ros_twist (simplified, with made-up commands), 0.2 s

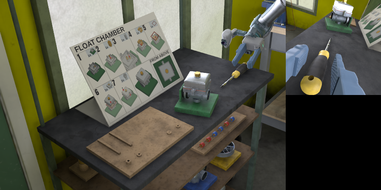R 505 -212 44, 8 94 -34, 100 -9 -1, 48. Base. Camera 39 1119 745, 50 -69 -52, -83 -55 -7

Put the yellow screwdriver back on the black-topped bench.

twist: {linear: {x: -0.002, y: -0.072, z: 0.210}, angular: {x: 0.00, y: 0.00, z: 0.00}}
gripper: {position: 0.048}
cmd_vel: {linear: {x: 0.000, y: 0.000}, angular: {z: 0.00}}
